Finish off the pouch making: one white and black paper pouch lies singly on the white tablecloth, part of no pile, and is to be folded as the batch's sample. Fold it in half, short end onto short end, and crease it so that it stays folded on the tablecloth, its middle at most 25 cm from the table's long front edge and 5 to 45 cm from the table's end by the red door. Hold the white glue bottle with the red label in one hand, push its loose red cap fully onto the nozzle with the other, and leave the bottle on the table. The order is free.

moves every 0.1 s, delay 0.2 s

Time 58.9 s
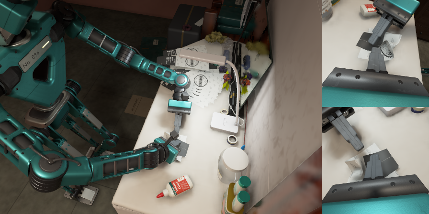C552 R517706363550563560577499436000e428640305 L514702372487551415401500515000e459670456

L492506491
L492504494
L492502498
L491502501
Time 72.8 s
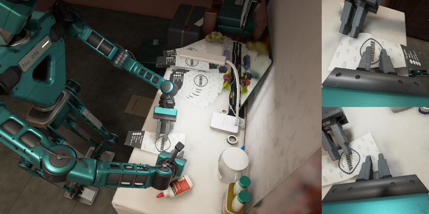C552 R517706353532563571591500459018e431646313 L500705365484550415402500518024e452677459

L533496505500497501497
L532503504500497501500
L529510503500498500500
L518516500
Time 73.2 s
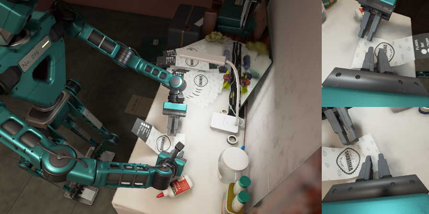C552 R517706353532563571591500459018e431646313 L512700367488550415401500514013e458671456

L507520499
L503518500
L502513500
L501513501
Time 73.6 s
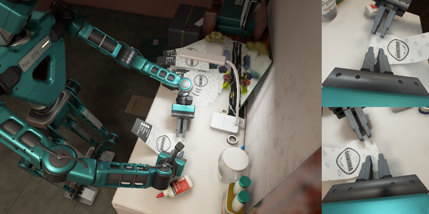C552 R517706353532563571591500459018e431646313 L519706368489550414401500513013e461666449

hold
hold
hold
hold
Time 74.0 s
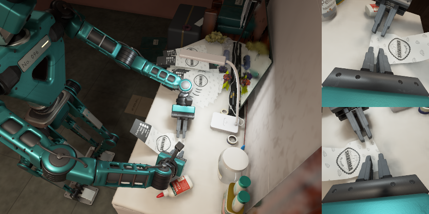C552 R517706353533563571591499459018e431646313 L520706368489549413401500513013e462666448

hold
hold
hold
R499510499498500502497 L501515500
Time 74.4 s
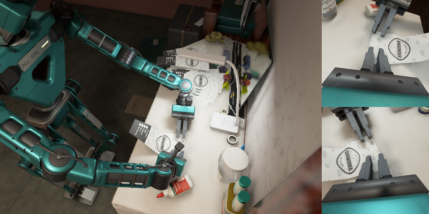C552 R517706353533563571591499459018e431646313 L520706368489548413401500513013e462666448

R497503498
R492493495500503500497e488489474 L501516501
R486484492503505498495e478485462
R476483490506508497500
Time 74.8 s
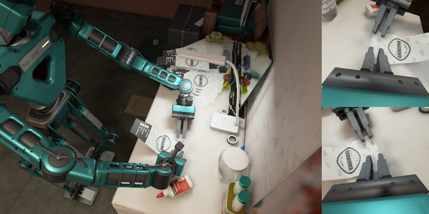C552 R516706353532564570591500459015e431646312 L520706368488548413401500513013e462666448

R467489489509511496500
R462492491510512494500
R461494496511512493496
R461499503511512492500
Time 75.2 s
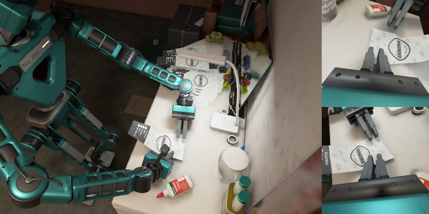C552 R506700348544556570585499447010e416641293 L520706368488548413401500514013e462666447

R461503508510512492495
R465504513509511492500
R470504517509510492500
R480504523507509494500
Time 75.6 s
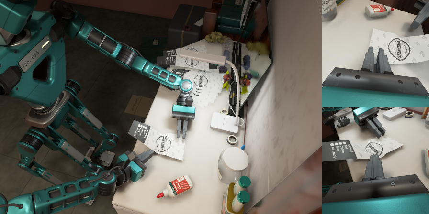C552 R488698349563539567573499432000e393648282 L520706368488548413401500513013e462666447

R491503530504507496500
R502498534502507498500
R510493531500508501500e520507508
R515488520498510505500
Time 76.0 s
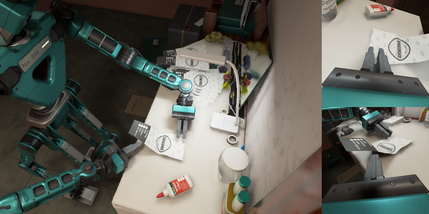C552 R478699358575526561563499422000e379662286 L520706368488548413401500513013e462666447

R519485507495511510510
R521486498494511512507
R521490495494512512508
R520494496495512513500
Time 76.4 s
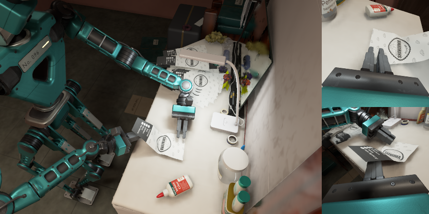C552 R484693368581533548551500414000e392659287 L520706368488548413401500513013e462666448

R520496496495512513506
R519497495496513513500
R518499495497513513505
R518501496497513512500
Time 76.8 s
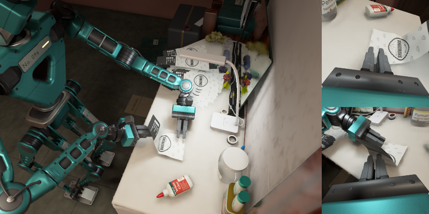C552 R492689366581551530534501406010e408649289 L520706368488548413401500513013e462666448

R518502496497513512504
R517504495498513512500
R517505495499513512503
R517507496500513512500
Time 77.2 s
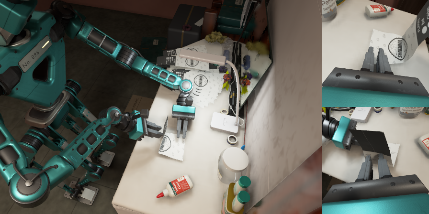C552 R499689364573567511514500401019e420644297 L520706368488548413401500513013e462666448

R518508496500514512500
R515509496500512510500
R512507497501509507500
R508504498501505504500
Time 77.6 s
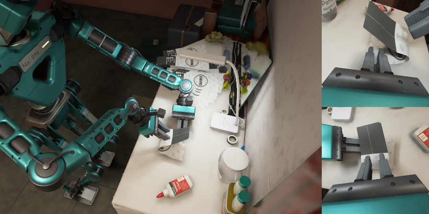C552 R507691363561580496494500400022e429642307 L520706368488548413401500513013e462666448

R504503499500502502503
hold
hold
hold
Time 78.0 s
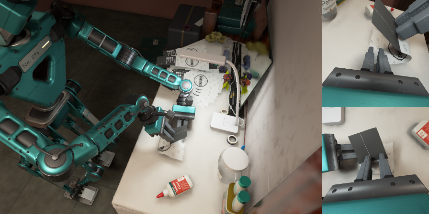C552 R510693362554584492485500401022e432642311 L520706368488548413401500513013e462666448

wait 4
R502502499
hold
hold
R502503499
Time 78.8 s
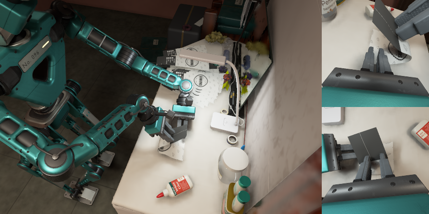C552 R510693362554584492485500401025e432642311 L520706368488548413401500513013e462666448

R503506500
R504509500
R504513500
R502516500
R499517501500500500497
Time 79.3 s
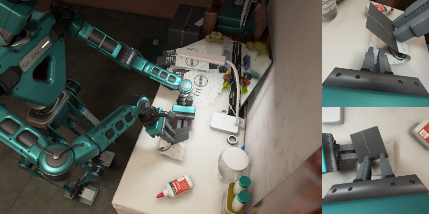C552 R510695362554584492485500401025e432642312 L520706368488548413401500513013e462666448

R496515500
R496512500
R497509500
hold
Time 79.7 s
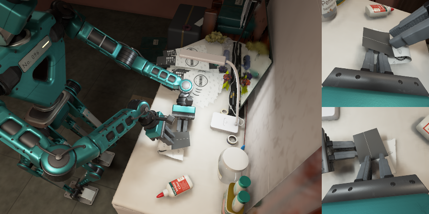C552 R510701362554583491485500401022e431645313 L520706368488548413401500513013e462666448

hold
hold
R500504499500502501503
R497506499500505501503
R495507499500507500503
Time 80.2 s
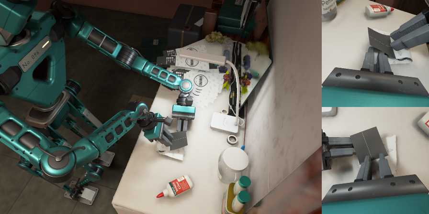C552 R508703362554583491485500401022e431646312 L520706368488548413401500513013e462666448

R494508499500507500500
R494509500500506500497
R495509500500505501500
R496508499500504501500
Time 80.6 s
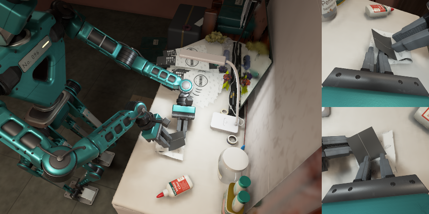C552 R506705362553584486476500403025e431648313 L520706368488548413401500513013e462666448

R497508499500503501490
hold
R498507497500500502508
R498507497500500502500
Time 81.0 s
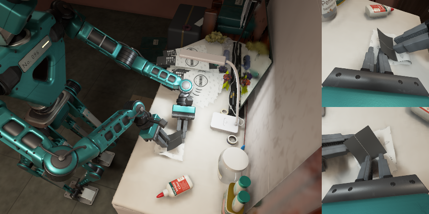C552 R505706363553583484470500405015e430650314 L520706368488548413401500513013e462666448

hold
hold
hold
R499507500500502502500
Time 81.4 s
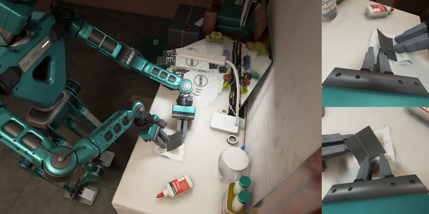C552 R504706362553583483469500405023e430650314 L520706368488548413401500513013e462666448

R498507499500505502500
R497507499500507502500
R496507499500509502500
R496507499500508502500
R497507500500505502500 L501515501
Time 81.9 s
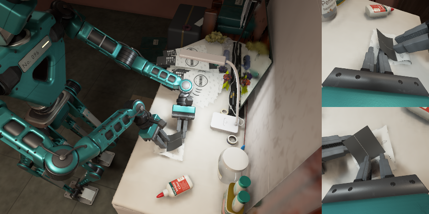C552 R504706362552583480463500407023e431650316 L520706368488548413401500513013e462666448

R497507500 L501510501
R497507500500501502500 L501504503
L503497508
L504490513
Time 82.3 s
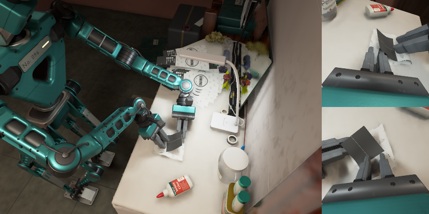C552 R503706362550583475455501411024e431651317 L520706368488548413401500513013e462666448

L503482514
L502481513
L498482501
L494485487e501498502
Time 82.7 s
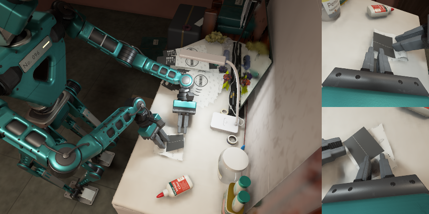C552 R503707362550583475455501411024e431651317 L521702373489550414401500513013e462667453

R498507499 L493492478
L494499475
L494504478
L496503484
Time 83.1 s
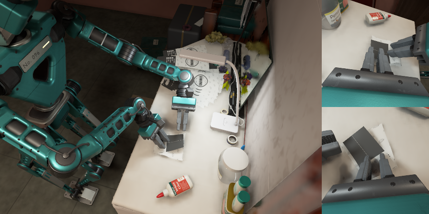C552 R503707362550583475455501411024e431651317 L519695369489550414401500513013e462666454

L498502492
L499501497
L500501500
hold
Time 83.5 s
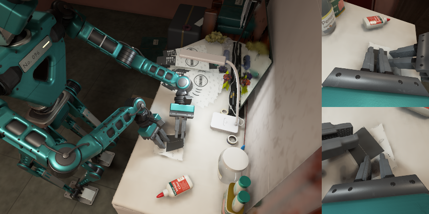C552 R503707362550583475455501411024e431651317 L517696362489550414401500513013e462666449

hold
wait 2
L500500501
hold
hold
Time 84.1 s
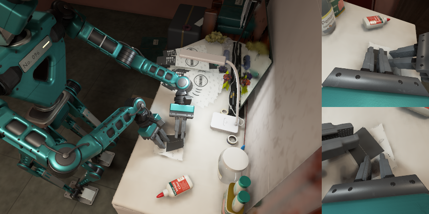C552 R503707362550583475455501411024e431651317 L517696362489550414401500513013e462666449

hold
L500506499
L500512497
L501517496
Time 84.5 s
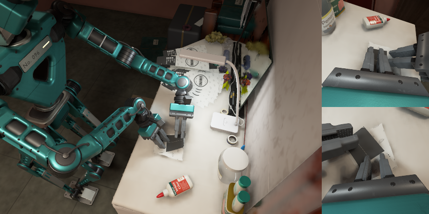C552 R503707362550583475455501411024e431651317 L517696362489550414401500513013e462667450

L502519496
L501518498
L500515499
L500511500
